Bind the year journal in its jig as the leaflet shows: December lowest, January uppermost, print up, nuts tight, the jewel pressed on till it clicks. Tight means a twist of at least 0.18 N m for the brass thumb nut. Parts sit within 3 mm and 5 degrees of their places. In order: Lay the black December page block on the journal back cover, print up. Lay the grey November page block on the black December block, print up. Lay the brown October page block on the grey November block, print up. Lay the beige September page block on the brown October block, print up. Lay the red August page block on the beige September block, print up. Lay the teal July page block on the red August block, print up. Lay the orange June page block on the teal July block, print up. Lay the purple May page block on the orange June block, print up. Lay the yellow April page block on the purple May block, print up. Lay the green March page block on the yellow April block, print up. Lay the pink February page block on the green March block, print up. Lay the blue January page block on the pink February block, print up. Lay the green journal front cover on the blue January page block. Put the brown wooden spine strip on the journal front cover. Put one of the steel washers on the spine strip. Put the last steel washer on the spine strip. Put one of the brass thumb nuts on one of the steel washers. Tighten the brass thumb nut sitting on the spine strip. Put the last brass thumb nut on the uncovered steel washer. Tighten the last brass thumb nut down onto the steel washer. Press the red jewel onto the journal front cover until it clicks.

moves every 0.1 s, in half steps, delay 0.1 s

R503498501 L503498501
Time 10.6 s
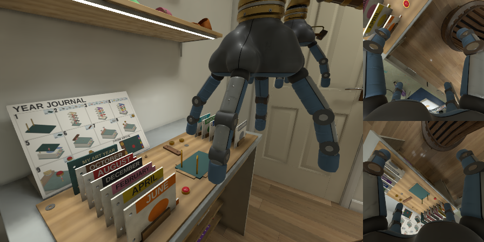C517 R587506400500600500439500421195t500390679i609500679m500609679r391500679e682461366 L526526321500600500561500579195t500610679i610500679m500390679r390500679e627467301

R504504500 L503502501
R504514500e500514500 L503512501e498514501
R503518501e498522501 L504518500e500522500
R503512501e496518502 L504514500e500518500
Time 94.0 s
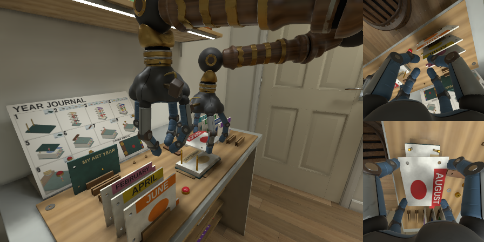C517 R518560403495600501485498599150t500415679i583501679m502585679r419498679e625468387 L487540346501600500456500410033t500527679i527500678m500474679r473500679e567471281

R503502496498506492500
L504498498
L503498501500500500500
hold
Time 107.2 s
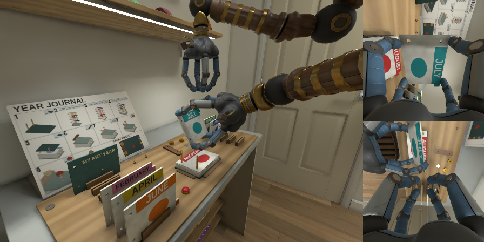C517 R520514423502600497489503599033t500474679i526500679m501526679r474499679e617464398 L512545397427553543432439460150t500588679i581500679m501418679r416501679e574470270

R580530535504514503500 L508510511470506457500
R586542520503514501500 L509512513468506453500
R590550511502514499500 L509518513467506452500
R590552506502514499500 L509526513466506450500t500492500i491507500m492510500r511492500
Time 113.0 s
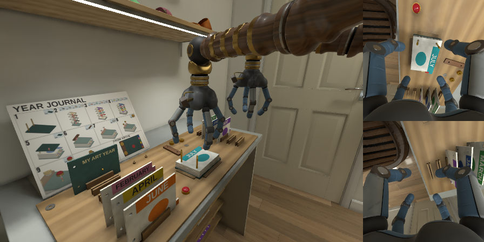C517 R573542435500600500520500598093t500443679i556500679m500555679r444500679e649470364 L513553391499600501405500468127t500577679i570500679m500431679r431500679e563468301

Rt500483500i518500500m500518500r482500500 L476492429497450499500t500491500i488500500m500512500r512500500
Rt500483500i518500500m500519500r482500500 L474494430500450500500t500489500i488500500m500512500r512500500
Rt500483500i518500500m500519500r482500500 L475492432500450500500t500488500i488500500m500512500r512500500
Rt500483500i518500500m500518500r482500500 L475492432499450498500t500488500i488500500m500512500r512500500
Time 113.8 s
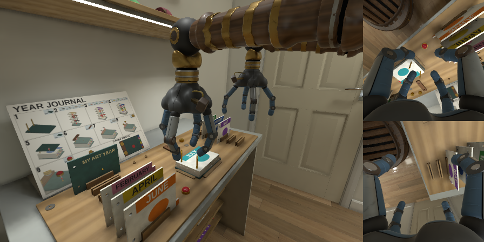C517 R573542435500600500520500598175t500402679i598500679m500597679r402500679e649470364 L501549361500600500454500411069t500549679i541500679m500460679r460500679e568471282

Rt500500499 L474502426500450500500t500488500i495500500m500505500r505500500
L473506424498450501500t500488500i495500500m500504500r504500500
Rt500501500 L474510426498456501500t500495498i491500497m500509497r509500497
L477514431500462500500t500499500i498500500m500502500r502500500
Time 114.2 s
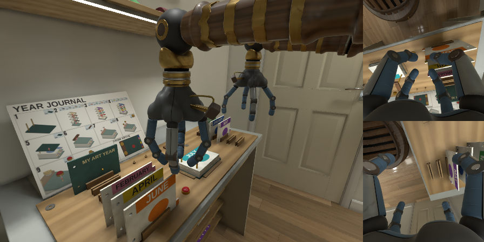C517 R573542435500600500520500598177t500401678i599500679m500599679r401500679e649470364 L495550345500600500490500401046t500534679i532500679m500468679r468500679e572471275

L480514445500468500500t500498499i497500499m500502499r502500499
L486512462498478501500t500490497i489500495m500511495r511500495
L494506476498488501500t500499501i502500501m500498501r498500501
Lt500500501i499500500m500501500r501500500
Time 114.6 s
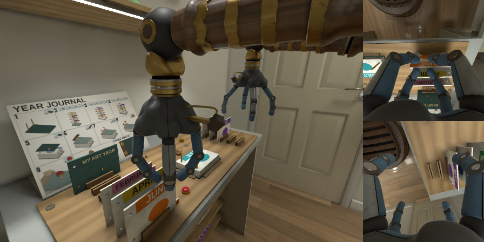C517 R573542435500600500520500598177t500402679i599500679m500599679r401500679e649470364 L491553334500600500511500401031t500528677i523500676m500477676r477500676e574470272

Lt500503502i508500503m500492503r492500503
hold
L502500499
hold
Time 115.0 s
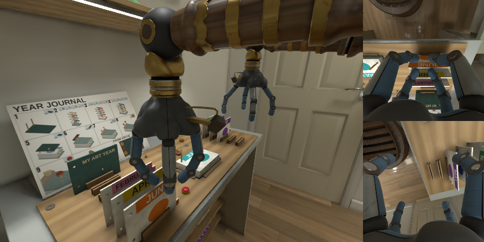C517 R573542435500600500520500598177t500402679i599500679m500599679r401500679e649470364 L491553334500600499511499401041t500531679i530500678m500470678r470500678e574470272

hold
L501500502
R503500501
hold
hold
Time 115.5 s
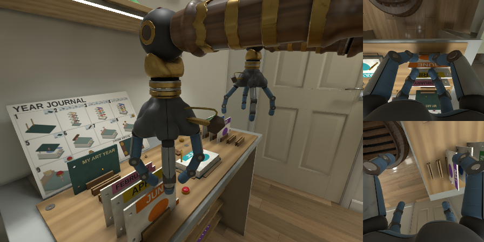C517 R573542435500600500520500598177t500402679i599500679m500599679r401500679e649470364 L491553334500600499511499401042t500531679i531500679m500469679r469500679e574470272

hold
L486500494t500495500i496500500m500504500r504500500
L468504490
L461514491502498499500t500495500i495500500m500505500r505500500
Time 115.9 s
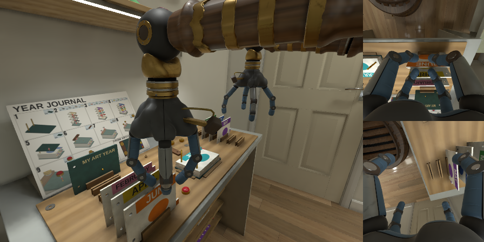C517 R573542435500600500520500598177t500402679i599500679m500599679r401500679e649470364 L488554333500600499511499401037t500528679i529500679m500471679r471500679e573470273

L467522493t500495500i495500500m500505500r505500500
L483528493t500495500i495500500m500505500r505500500
L496528497t500495500i495500500m500505500r505500500
L502518499t500495500i495500500m500505500r505500500
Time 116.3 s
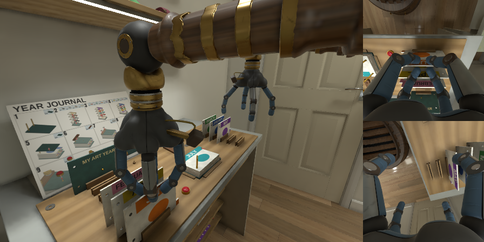C517 R572542435500600500520500598177t500402679i599500679m500599679r401500679e649470364 L482559332501600500512500401025t500522679i523500679m500477679r477500679e570471277

L504506498t500495500i495500500m500505500r505500500
Lt500495500i495500500m500505500r505500500
R498498496 L502500499t500495500i494500500m500505500r505500500
R484496488501496502500 Lt500495500i494500500m500506500r506500500
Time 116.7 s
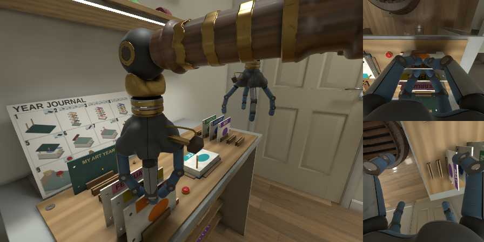C517 R573542435500600500520500598177t500402679i599500679m500599679r401500679e649470364 L483561332500600500512500401013t500515679i518500679m500482679r482500679e569471277

R467496477503494505500e493500495 Li494500500m500506500r506500500
R455494467502492508500 L502500499t500500499i494500499m500501499r501500499
R451492463502492508500 L502498499t500495497i494500496m500507496r507500496
R445490461502492508500 L502480499t500489494i487499491m501514491r514501491
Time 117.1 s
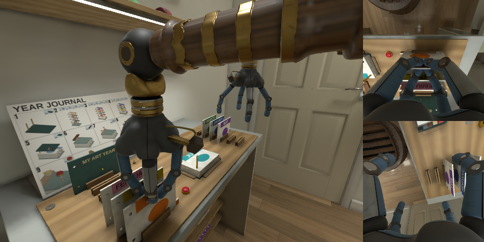C517 R565541430496600501515500599177t500402679i599500679m500599679r401500679e648470363 L483561332500600500512500401009t500514679i513501680m499485680r485499680e569471277

R445492461502492508500 L505458502t500485491i481499487m501521487r521501487
R445492461503490510500 L518446517t500485491i480499487r521502487
R447492460505486513500 L532442539t500486492i481499488m502520488
R451492463507478521500 L546444557r520503488
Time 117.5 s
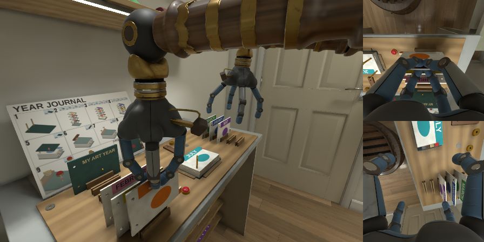C517 R551539421490599503508498600177t500402679i599500679m500599679r401500679e647470364 L485552335500600500512500401004t500511678i511500678m499487678r487499678e571471276

R453492464509468529500 L554450567
R463494470512462535500 L559454573
R474496477513460536500 L558456575500496496500
R484498486513460536500 L551464582499484489500
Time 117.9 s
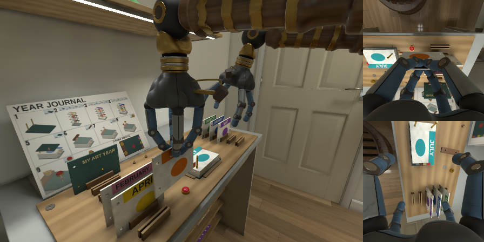C517 R541538414469595505485490598177t500402679i599500679m500599679r401500679e652469359 L497542349500600500513500401004t500511678i511500678m499487678r487499678e572471276

R490500490512460539500 L538474588497472481500
R494500494512462539500 L528484590496462475500
R496500497513462536500 L520490589496454471500m503519488r520504488
R496502497513460536500 L518492585495452469500
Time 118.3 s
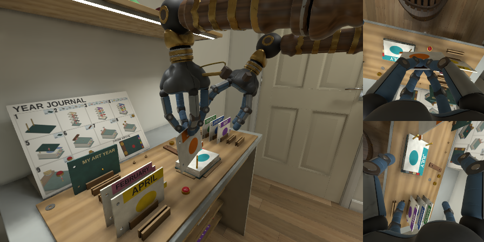C517 R537537412444583500461474588177t500402679i599500679m500599679r401500679e660467351 L505537368514599499535494407004t500511678i512500678m499487678r487499678e565470288

R495502496514460538500 L517492584495452469500
R494502497514462538500 L517492584495452469500
R490502494513462536500 L517492582496452471500
R477502492511464533500 L515492578497452472500m504519489r520505488e471476565
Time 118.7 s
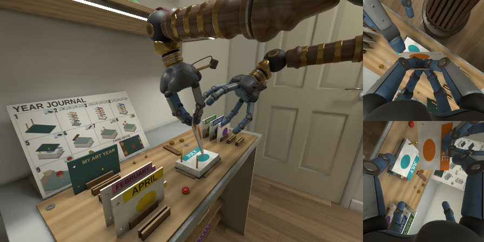C517 R535537410426565487447453570177t500402679i599500679m500599679r401500679e664467352 L509535387536593503563478426004t500511678i512500678m499487678r487499678e555466305

R467504488509468529500 L515494574498456474500
R462506489505482518500 L512496557499466478500
R467506488501494506500 L508496536500476487500
R481502490 L504496516501486493500
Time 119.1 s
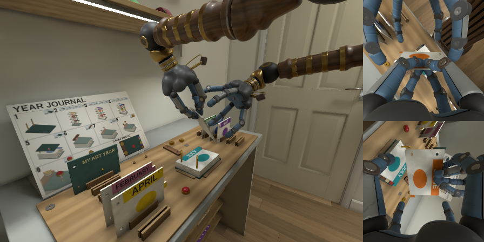C517 R527538408419553476444440557177t500402679i599500679m500599679r401500679e660469360 L513534402550586513577464447004t500511678i512501678m499488678r487499679e549462317

hold
Li481498488r520506487
hold
R499500498t500503500i497500500m500497500r503500500
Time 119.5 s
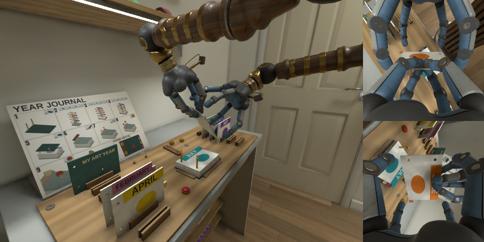C517 R525538407419553476444440557177t500402679i599500679m500599679r401500679e659469361 L513534403551585515578462450004t500511679i512501678m499488678r487499678e549461318

R489510497503500501500t500505500i495500500m500495500r505500500
R480518492i495500500m500495500r505500500
R479518491503500501500t500503500i495500500m500495500r505500500
R482514492503500501500i495500500m500495500r505500500
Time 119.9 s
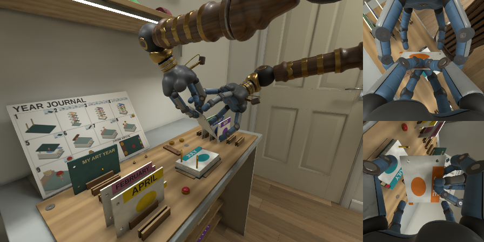C517 R522541407419553476444439557168t500406679i594500679m500594679r406500679e658469362 L513534404551585515578462450004t500511679i512501678m499488678r487499678e549461318

R490508494503500501500t500502500i495500500m500495500r505500500 Lm505518488r520507487
R498502496t500502500i494500500m500495500r505500500
Rt500503500i494500500m500494500r505500500
Rt500503500i494500500m500494500r505500500
Rt500504500i499500500m500500501r505500500
